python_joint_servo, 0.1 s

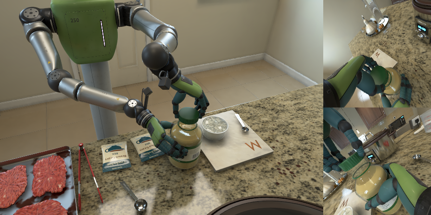R joints 63 -11 -76 45 -12 -24 150, 728 255 100, 34 88 -33, 94 -34 6, 96, tips 16 -15 122, 20 110 122, 2 104 126, -13 104 122, -28 95 107. L joints 89 14 -69 42 36 -108 93, 731 262 211, 0 -2 -100, -22 -98 2, 57, tips 16 -12 124, 21 -84 125, 4 -84 125, -12 -77 122, -27 -79 109. Camera 1279 10 693, -76 23 -61, 29 96 0
right.servo_j([1.108, -0.187, -1.329, 0.783, -0.218, -0.413, 2.626])
right.gripper.move(0.096)
right.move_thumb(0.016, -0.015, 0.122)
right.move_index(0.020, 0.110, 0.122)
right.move_middle(0.002, 0.104, 0.126)
right.move_ring(-0.013, 0.104, 0.122)
right.move_little(-0.028, 0.095, 0.107)
left.servo_j([1.557, 0.239, -1.201, 0.727, 0.633, -1.891, 1.618])
left.gripper.move(0.057)
left.move_thumb(0.016, -0.012, 0.124)
left.move_index(0.021, -0.084, 0.125)
left.move_middle(0.004, -0.084, 0.125)
left.move_ring(-0.012, -0.077, 0.122)
left.move_little(-0.027, -0.079, 0.109)

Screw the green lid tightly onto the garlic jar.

right.servo_j([1.111, -0.183, -1.333, 0.791, -0.210, -0.419, 2.621])
right.gripper.move(0.092)
right.move_thumb(0.016, 0.023, 0.125)
right.move_index(0.020, 0.082, 0.129)
right.move_middle(0.004, 0.077, 0.124)
right.move_ring(-0.012, 0.099, 0.123)
right.move_little(-0.028, 0.091, 0.108)
left.servo_j([1.557, 0.240, -1.201, 0.727, 0.633, -1.889, 1.619])
left.gripper.move(0.042)
left.move_thumb(0.019, -0.047, 0.115)
left.move_index(0.020, -0.061, 0.122)
left.move_middle(0.005, -0.070, 0.122)
left.move_ring(-0.012, -0.076, 0.122)
